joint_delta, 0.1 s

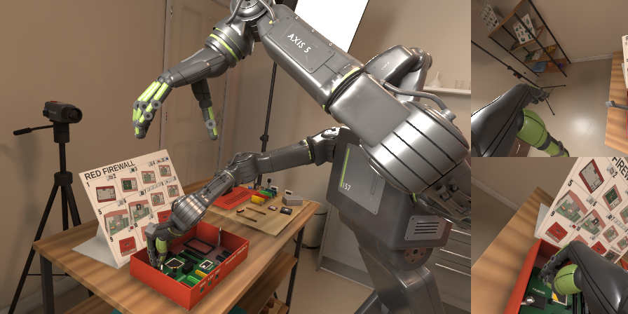R joints 69 14 -85 66 36 -93 108, 599 -136 49, 0 1 -100, 59 -81 -1, 0, tips 14 41 124, 23 47 124, 6 50 125, -10 42 60, -21 40 54. L joints 111 23 -70 72 72 -98 45, 578 121 478, 0 0 -100, -100 0 0, 96, tips 15 12 123, 21 -106 124, 4 -106 125, -13 -107 122, -28 -104 102. Torso joints 443. Base. Camera 609 605 568, -26 -93 -25, -97 24 11

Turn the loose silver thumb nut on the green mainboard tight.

R503406521333529432622500t502505499i501502501m500498500r500500500l500500499 L500499500497500500499500 B500500500
